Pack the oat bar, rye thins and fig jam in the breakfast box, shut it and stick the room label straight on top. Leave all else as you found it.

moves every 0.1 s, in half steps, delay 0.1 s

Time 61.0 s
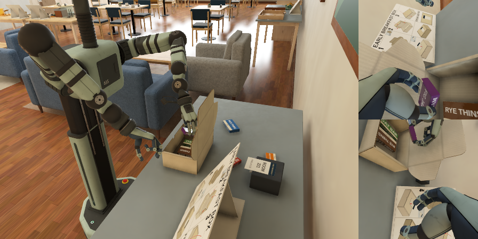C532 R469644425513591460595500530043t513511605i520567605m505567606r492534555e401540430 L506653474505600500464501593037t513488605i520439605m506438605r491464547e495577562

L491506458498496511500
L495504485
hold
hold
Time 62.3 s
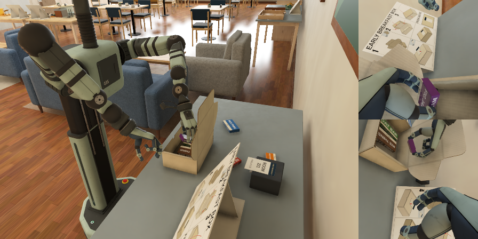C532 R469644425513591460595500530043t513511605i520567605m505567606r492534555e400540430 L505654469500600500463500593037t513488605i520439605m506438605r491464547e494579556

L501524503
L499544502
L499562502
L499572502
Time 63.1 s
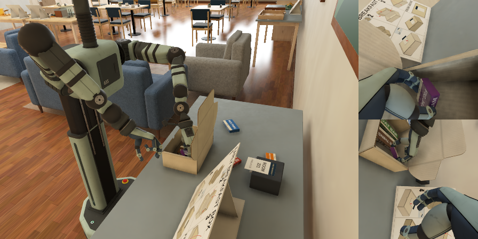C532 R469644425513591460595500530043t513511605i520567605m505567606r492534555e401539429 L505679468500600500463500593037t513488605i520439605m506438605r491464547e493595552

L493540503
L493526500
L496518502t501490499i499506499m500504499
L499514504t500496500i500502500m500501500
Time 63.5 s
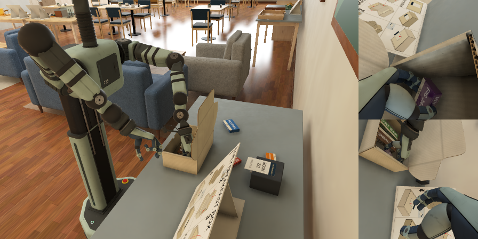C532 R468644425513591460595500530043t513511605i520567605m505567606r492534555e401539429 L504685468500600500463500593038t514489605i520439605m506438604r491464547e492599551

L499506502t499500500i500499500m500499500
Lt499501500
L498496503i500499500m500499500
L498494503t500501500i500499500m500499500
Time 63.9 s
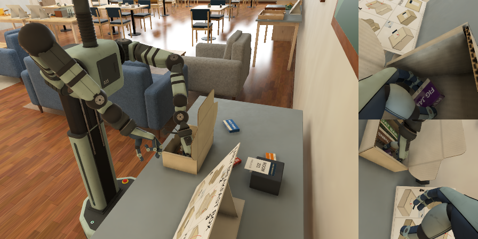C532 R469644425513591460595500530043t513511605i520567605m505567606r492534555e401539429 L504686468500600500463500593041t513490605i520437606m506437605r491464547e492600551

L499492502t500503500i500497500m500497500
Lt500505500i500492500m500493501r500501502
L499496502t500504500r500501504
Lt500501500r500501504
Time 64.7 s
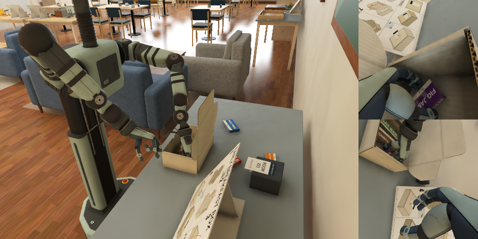C532 R469644425513591460595500530043t513511605i520567605m505567606r492534555e401539429 L504685468500600500463500593051t513493605i520429606m506429605r491466554e492599551

R504496505501492498500t500495500i500505501m500505500 L499488504
R511492509501484498500i500505500m500505500 L501476503
R522488514504470498500 L499454502
R530484520508458496500 L501432503
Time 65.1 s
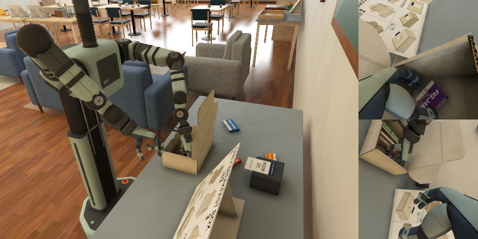C532 R471643426517591462592499539052t513507605i520572606m505572606r492534555e400540428 L504682468500600500463500593051t513493605i520429606m506429605r491466555e492598551

R537484524509452494500 L503418507500502500500e511452517
R543482526507448493500t500499500 L503408509498506499500t500501500i500498500m500498500e510450525
R546480528509446494500 L506410520494516494500
R550478530510446492500 L510418535491528489500
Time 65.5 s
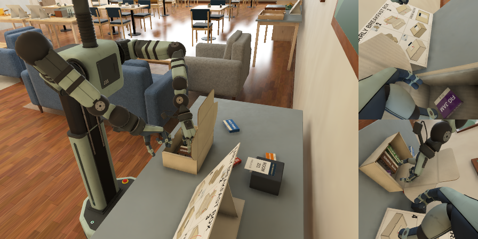C532 R480640431532592477572492569054t513506605i520573605m505572605r492534555e400544425 L505664469501600498466502594052t513493605i520428606m506428605r491466555e494587555

R552478530508448491500 L516428556488540485500
R554480531508448491500 L519436573485546483500
R557480533508448488500 L525444586483548482500e504484613
R559480534507448486500 L530448589482550481500
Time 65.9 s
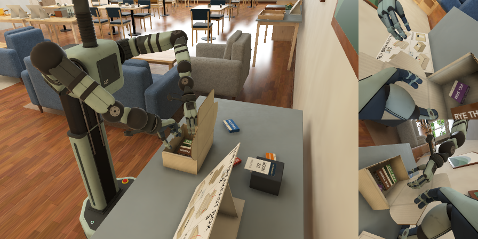C532 R494635439544590501534482592054t513506605i520573605m505572605r492534555e411553423 L510647483513598485501515599054t513493605i520427606m506427605r491466555e497576580

R562478536505448484500 L536450591482552481500
R562480536504448483500 L542452585482550481500
R554488531502452482500 L549458578484550480500
R543494521502458482500 L554460567484550480500
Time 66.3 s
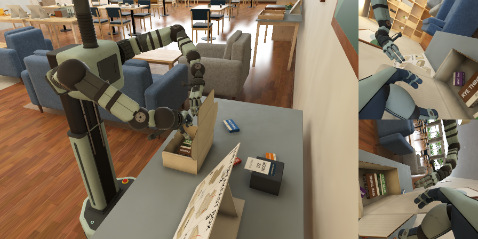C532 R508631447550584523494477597054t513506605i520573605m505572605r492534555e425568424 L519637501518592466540525588054t513493605i520427606m506427605r491466555e494574598

R527498513500468486500 L560464551483550479500
R511500505499480490500 L561470535483550479500
L556480520484548480500
R497498501 L547488509486544481500
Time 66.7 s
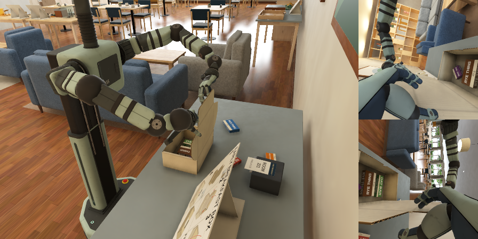C532 R512631449551580531476478595054t513506605i520573605m505572605r492534556e431577426 L531631509516585450570526567054t513493605i520427606m506427605r491466555e494574598

R496498502500500500500 L531496501490532486500
L517500499492520490500
R496498502 L506502499496510495500
hold
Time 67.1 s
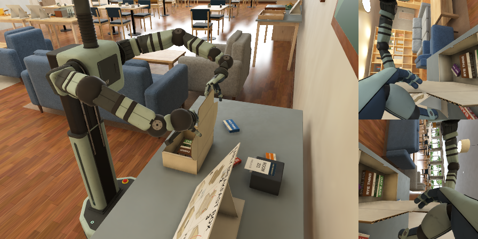C532 R512631449551580532476478595054t513506605i520573605m505572605r492534556e431578426 L538630509513580441584523549054t513493605i520427606m506427605r491466555e497578588

hold
hold
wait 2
R494500501
hold
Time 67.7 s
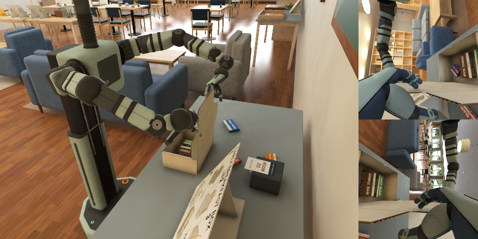C532 R512631449551580531476478595054t513506605i520573605m505572605r492534555e431578426 L538630509512580441585523548054t513493605i520427606m506427605r491466555e497578587

hold
hold
R494508501500502500500 L494508501
R493518503 L493518500500498500500
R495524504500504500500 L493524500500496500500
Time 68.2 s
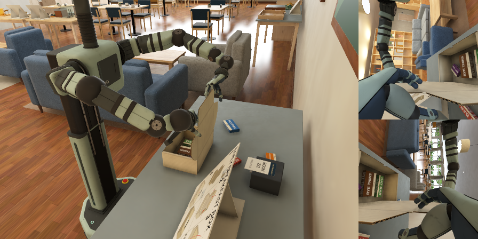C532 R512632449551580531476478595054t513506605i520573605m505572605r492534555e431578426 L538631508512580441585522548054t513493605i520427606m506427605r491466555e497579587

R495524504t500501500i500498500m500498500 L492524502t500499500i500501500m500502500
R493524503500504500500t500503500 L493524503501498498500i499500500m499501500
R494522506500506500500t500509500i499495500m500495499r500500498 L493522503501494498500t500492500i499503500m499504500r500500499
R496512507500522500500t500501500i500499500m500499500r500499500 L493512500500478500500t500499500i500502500m500501500r500500501
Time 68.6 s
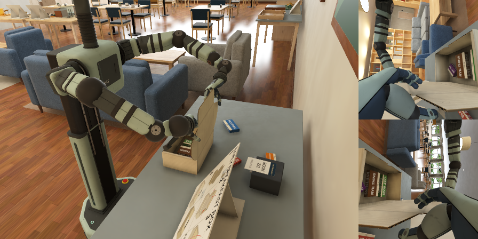C532 R511638449552580530479478595051t513508605i520571605m505571605r492534555e431579426 L537637508514580442583522551052t513493605i520428606m505428605r491466555e497581589

R496502507500536500500t500499500r500500501 L493502500500464500500t500496500i500502500m500503500r501500500
R490496508497540501500i500501500r500500501 L489496502501460498500t500502500m501500500r500500501e490494548
R486496510497536501500t500499500 L484498502504464498500i500501500
R489498509496534502500e482458502 L486498500504466498500
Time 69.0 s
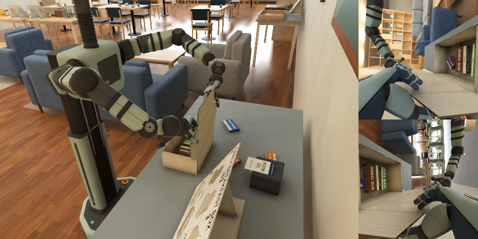C532 R511639450557581515503479598049t512508605i520570605m505570605r492534556e427566426 L536638509528580448568521570048t512490605i520430606m506430605r492466555e495579599

R492502509496534502500t500501500i500499500m500499500 L487500498506466499500t501500500m499501500
R492502509494534501500t501504500i500498500m500497500 L487500498506466499500t501497500i500501500m499502500
R492502509495534504500t502513499i500494500m499493499r500500498 L487502498506466499500t502488499i500505500m499506499r500499498
R492500509495534504500t504524497i499489499m499488498 L487500498506466499500t503478497i499510499m499510498r500500497
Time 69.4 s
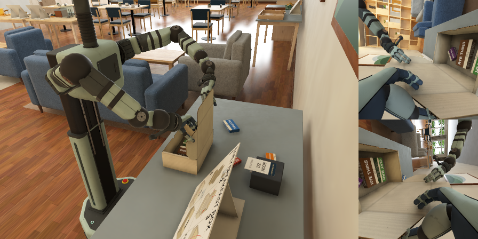C532 R509639451558581498528483594048t510509605i520569605m506570605r492534555e423558427 L534638509541582459549518585048t511491605i520431606m506430605r491466556e493576604

R493500510496534502500t504529493i499486498m499485496r500500497 L488500497506466499500t504471494i499513498m499514497
R494500513498534503500t503518496i499492499m499491498 L487500494504466498500t503483496i499507499m499508498r500500498
R495498516498532503500i500494499m500493499r500500498 L486498493504468498500t502489497i500506499m500507499r500500498
R496496517498532503500t502502500i500499500m500499501r500500499 L484496492504468501500t501498500i500501500m500502501r500500499e503496488
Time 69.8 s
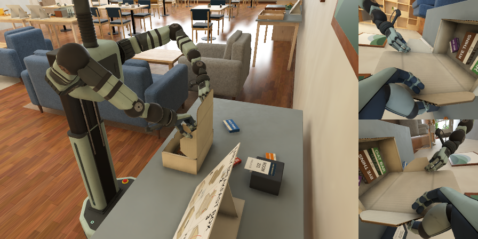C532 R508640452554583483549486586016t512528602i519556604m505556602r492534553e422553430 L532639509549583472529515595017t512472602i519442604m505442603r491466553e492575605

R496498517498530503500t501495501i501504501m500503502r500500502 L484498492504470501500t501505502i501498501m500498502r500500502
R496498517498518506500t501490502i501507501m500507502r500500504 L486498493508482503500t501510502i501494501m500494502r500500504
R495498516498504511500t502493502i501504501m500505503 L487498491508496506500t501507501i501497501m500496502
R496498514497498512500m500505502 L488500492510502507500t502505501m500496502
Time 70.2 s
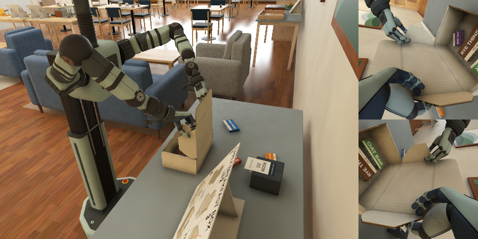C532 R507640454546584471565490575023t510522603i520558605m505556603r492534554e424549435 L530639509553584486509511599023t511478604i520441605m505443604r491466554e493573603

R496500514497496512500m500501501 L489502495510504507500t502500500m500500501
R494500513498496511500t503503500i500501500 L486500496512504508500t502497500
R494500513500496512500t503515497i499496499m500494498r500500499 L486500496512504508500t503487498i499505499m500505498r500500499
R494500513498496513500t504529491i498489497m499487495r500500498 L486500493510504507500t504475493i499510497m500510496r500500498
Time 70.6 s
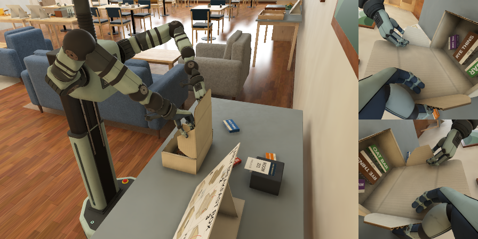C532 R506640456540587470565497576031t510516605i520560605m505560605r492534555e425546438 L528639508549587491511504599030t510483604i520440605m505441605r491466555e493570599

R496498514497496512500t505532489i498487497m499487495r500500497 L487500494510504507500t504472491i499512497m499511496r500500497
R496498514498496511500t505530486i499488496m499489495 L486500496511504505500t505469486i499512496m499512495
R494498513497496508500t503518491i500493498m500495498r500500498 L488498497509504504500t504479490m500507498r500500498
R492498509497496508500t503518490i499492497m500493497r500500498 L489498498508504503500i499506498m500506498r500500498
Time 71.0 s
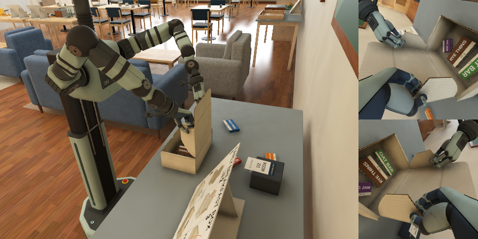C532 R504641458533589469563504578000t513538600i518549603m504548601r492534553e427545442 L526640507545589497513496599000t513463600i519452602m505451601r492466553e493567595

R492498509496496509500r500500498 L488498500508502503500t503482490i499508497m500506497r500500498
R493500510496498509500t503523487i498486495m500488495r500500498 L488500500511502502500t503477487i498514495m499512495r500500498
R493500510496498509500m500488495r500500498 L488500500511504502500r500499498
R493500510496496509500t503524486i499486495m499487495r500500498 L489500498509504504500t503476486i498515494m500512495r500499498
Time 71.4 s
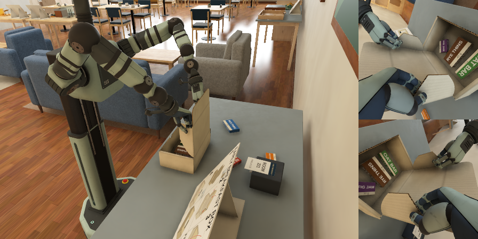C532 R503641459527590466561511578000t514538601i517548603m506547602r492534550e428543446 L524640508543590503515489598000t513463600i519452603m504453602r492466550e493565591

R491502511496496507500t503526484i500486494m498487494r500501498 L488502500508502503500t504474484i498515493m501512494r500499498
R482510512493498496500t503528483m497487494 L481508504503502492500t504473483
R472516513493500486500 L471514512497500483500t503472483i499514494r500499499
R467520514490500482500 L467520517492500480500
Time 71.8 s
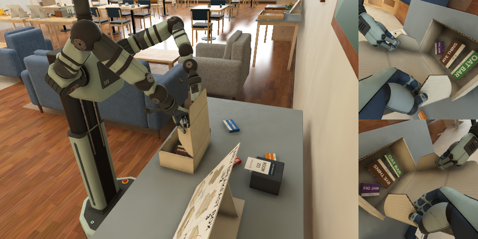C532 R501642460526589463559515579000t514536602i521547603m503544602r492534548e428542447 L522641508544589506517485598000t514464601i516453603m506454602r491465548e493564590

R467524514492500480500t503530481i496488495m499489494r500501499 L468522515492500480500
R468526515492500480500 L468524515493500481500
R470526513493500481500e509522482 L468524512493500481500
R471530512492500483500 L469528511492500480500
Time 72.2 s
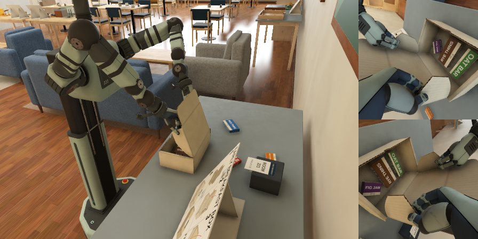C532 R495645463540581457561511578000t514535602i520546603m507545603r492535547e428542446 L516644511558582500514489598000t514464602i520454603m506454602r491464547e493566595

R475534510492500483500 L472532510492500480500e509546515
R477536509492500483500 L472534510493502481500t503470481i497512494r500499500
R479538510495500482500 L475536510492502483500
R482538510495500482500 L474536507492500483500
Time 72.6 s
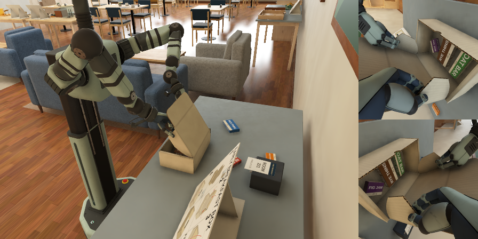C532 R489650465552570452562507578000t514535602i520545603m507545603r492535546e431549442 L511649514570571495513494599000t513465602i519454603m506454602r491464547e494574599

R483536508494502484500 L478534507493500481500
R488526504t505532480i497490495r500501501 L487524506
R494514501500502500500
hold
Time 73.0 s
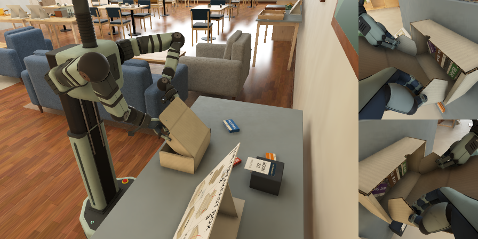C532 R486655467560561449563503578000t512534602i519545603m507545603r492535546e434563434 L507654515578561491513498599000t512465602i518454603m506454602r491464547e495586603

L497506501
Rt507532479m497488493
Rt505525487i499493497m497490495 Lt506470481m498512494
R500506500502500501500t502509497i500497499m499497499
R499504502t501499500i501500500m502500500r500500499
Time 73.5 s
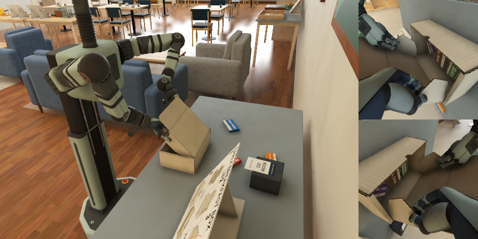C532 R486655466560561449563503577000t511535602i518545603m505545603r492536546e434563434 L507654515579561491513498599000t512465602i518454603m506454602r491464547e495587603

Ri500501500m503501500
Rt501500500m502502500
Rt501501499i500502500m501502500
Rt501499499i500503500m501504500r500500501
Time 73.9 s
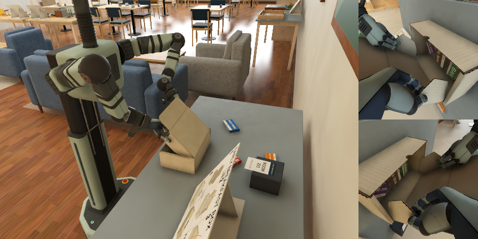C532 R486656467560561449563503577003t511531603i518546603m507546603r492536545e435564434 L507654515579561491513498599000t512465602i518454603m506454602r491464547e495587603

Rt501498499i500504500m501504500 Lt507470480
Ri500502500
Rt502500499i499500500
Ri500499500
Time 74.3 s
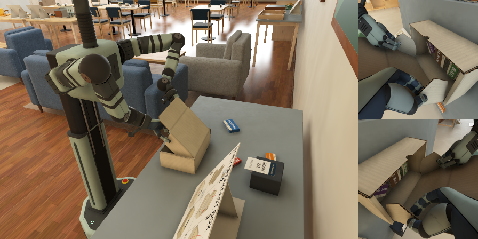C532 R486656467560562449563503577010t511527603i519550603m508550603r492536546e435564434 L507654515579561491513498599000t512465602i518454603m506454602r491464547e495587603

Rt502502499
R494500501502498501500t501503499
R483502503507490500500t501504499
R471502505514480497500
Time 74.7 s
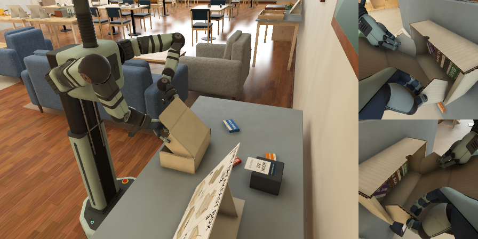C532 R486656467560562450563503578011t512526603i519549603m508550603r492536546e434564434 L507654515579561491513498599000t512465602i518454603m506454602r491464547e495587603

R456502502522468493500t501505499
R447502494527458492500t501505499
R448502478532456492500
R452502461534460496500t500495501i500505501m499504501r500499504
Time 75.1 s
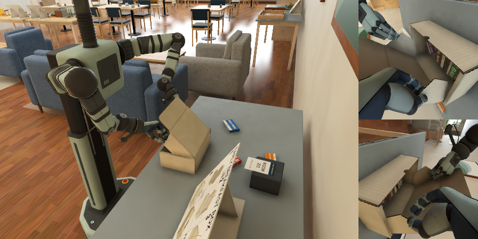C532 R478657468571566474544488589007t512530602i519549603m508550603r492536546e424571422 L507654515578561491513498599000t512464602i518454603m506454603r491464547e495587603

R461504446534476506500t500489503i501510502m499509502r500498506
R470504440534494518500t500485503i501513502m499512502r500498507
R489500445531510530500t500485502i501514501m498513502 Lt508469479i499511495m498513493
R502500453530522539500t500486500i500513500m498512500r500500503
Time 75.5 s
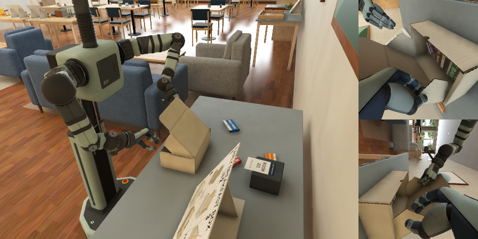C532 R469658458571571504529466589024t513522604i519558605m507558604r492534552e411571415 L507654515578561491513498599000t512464602i518454603m506454603r491464547e495587603

R514500464527528542500t500487500i500512500m499512500
R523498472526530544500t500488500i500511500m500511500 Lm500512494
R529496478526532544500t500488500i500511500m500511500r500500501 L499504502500498500500
R531496482524532544500t500489500i500511500m500511500 Lm501511495
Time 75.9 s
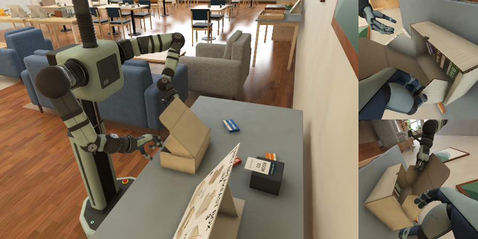C532 R472658449544589510560462571059t512504605i520575606m506575605r492534555e411564418 L507655515578562491513498599000t512464602i519454604m502454603r491464547e495587603

R532498485524530544500t500490499i500509500m500510500
R534496489525530543500i500506499
R534496492522532543500
R536496493521532545500
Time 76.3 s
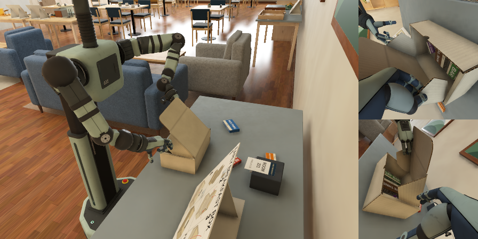C532 R477658446520596519582473551081t512493604i520587605m506586605r492534556e415560421 L507654515579561491512498599000t513464602i519453604m502453603r491464547e495587603

R539496495521534545500 Lt507470480
R538498496522534543500
R540498498522534543500
R543498497522534543500
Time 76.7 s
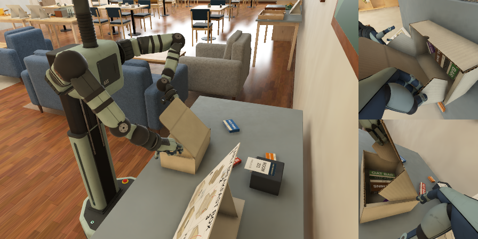C532 R485658445494595532596497526081t512492604i520583606m506587605r492534556e422559426 L507654515579561491512498599000t513463602i519453604m502453603r491463547e495587603

R545498501521534545500
R547498505521536545500 Lt506471480m502512493
R548500508520538542500
R551502510519538541500
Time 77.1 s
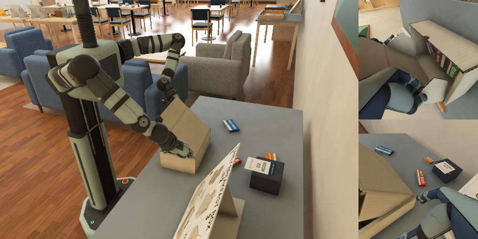C532 R496657446474581553595531500081t512492604i520583606m506587605r492534556e432566430 L507654515579561491512498599000t513464602i519453604m505453603r491463547e495587603

R549506516519536541500 L499506502501500503500m497514491
R549510523519538541500
R545518534517538540500
R539522543516536534500
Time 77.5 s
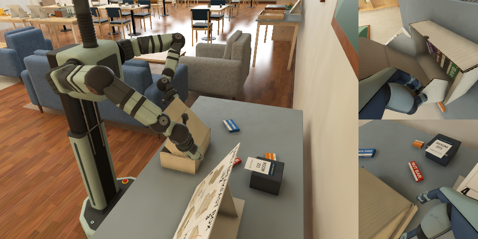C532 R505658450469565569581557483081t512492604i520583606m506587605r492534556e438574434 L507654515579561491513498599000t513464602i519454604m507453603r491463547e495587603

R524522540511528524500
R512516529506518516500
R505508518 Lt507470480m497515491
hold
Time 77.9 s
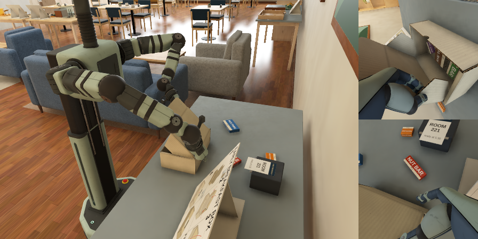C532 R512662458473552581562574474081t512492604i520583606m506587605r492534556e444584439 L507654515579561491513498599000t512464602i519454604m507453603r491463547e495587603

hold
Lm500513493
hold
hold
